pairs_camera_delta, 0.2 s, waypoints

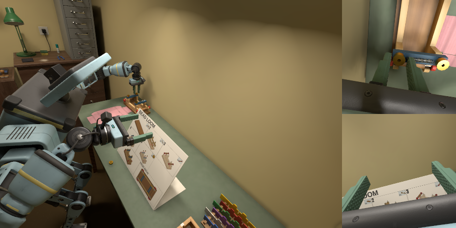R -109 43 619, 82 -17 55, 54 54 -65, 110. L -293 -187 1408, -11 83 55, -80 25 -54, 28. Base. Camera 770, 11 -83 -55

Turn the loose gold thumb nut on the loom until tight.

R: position x=+0 y=+0 z=+0 | L: position x=+0 y=+1 z=+1 rotation rx=+3.1 ry=-23.2 rz=-15.3 | base forward=+0 left=+0 turn_left=+0.0
